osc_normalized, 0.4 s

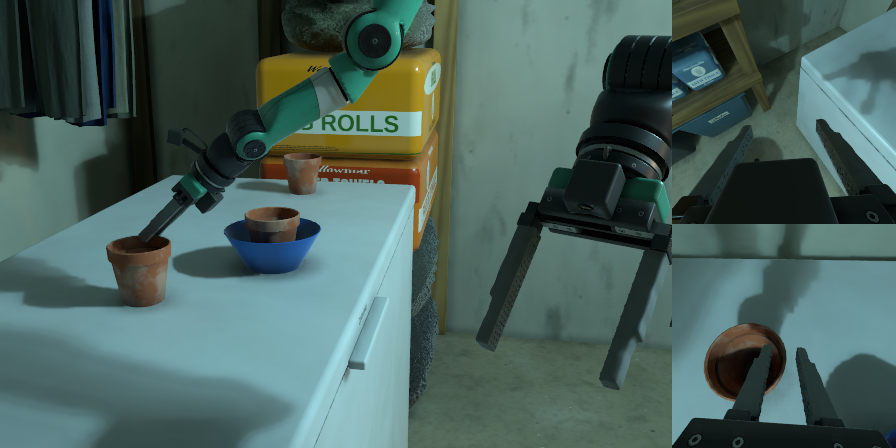R 304 -596 972, 33 -65 -69, -91 -41 -5, 30. L 544 199 1092, 68 0 -73, 0 -100 0, 80. Base. Camera 993 382 1318, -74 -62 -28, -64 77 -1

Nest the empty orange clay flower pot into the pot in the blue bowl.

[0.001, 0.003, -0.030, 0.000, 0.000, 0.000, 0.25, 0.000, 0.000, 0.000, 0.000, 0.000, 0.000, -1.00, 0.000, 0.000, 0.000]
